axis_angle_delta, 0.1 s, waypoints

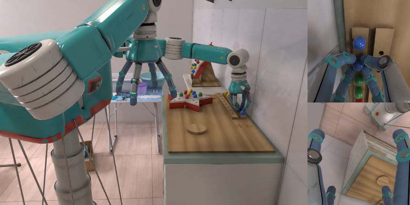R 394 -145 247, 0 0 -100, 1 100 0, 126, tips 0 -73 123, 72 0 123, 0 72 123, -72 0 123. L 631 345 36, 13 4 -99, -44 -89 -9, 15, tips 0 14 124, 15 0 124, 0 -15 124, -13 0 124. Base. Camera 603 -685 436, -31 88 -36, 95 32 -2

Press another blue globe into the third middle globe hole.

right position: 0.0 0.1 0.0; rotation: 0.03 -0.03 1.00 0.5
left position: 0.0 0.0 0.0; rotation: -0.51 -0.14 -0.85 0.1; gripper: 0.0; thumb: 0.0 -0.3 0.0; index: -0.4 0.0 0.0; middle: 0.0 0.3 0.0; ring: 0.4 0.0 -0.1
base: 0.1 0.0 0.0
